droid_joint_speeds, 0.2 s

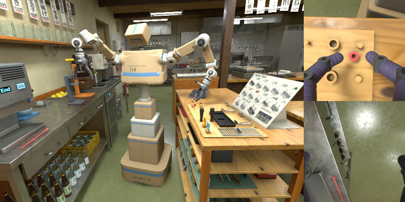R joints 129 7 -143 50 -83 58 29, 489 -282 1140, 0 0 -100, 0 100 0, 126, tips 0 -74 146, 0 74 147. L joints 146 52 111 110 38 35 134, 150 501 916, 15 -48 -86, -95 -31 1, 32, tips 0 25 147, 0 -24 147. Torso joints 528. Base. Camera 1417 511 1296, -91 -28 -30, -28 96 -4

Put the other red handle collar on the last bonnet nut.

[0.00, 0.00, 0.00, 0.00, 0.00, 0.00, 0.00, 0.00, 0.000, 0.000, 0.000, 0.000, 0.000, 0.000, -0.13, 0.17, 0.21, -0.09, -0.10, -0.11, -0.01, 0.75, 0.000, 0.000, 0.000, 0.000, 0.000, 0.000, 0.000, 0.000, 0.000, 0.00]
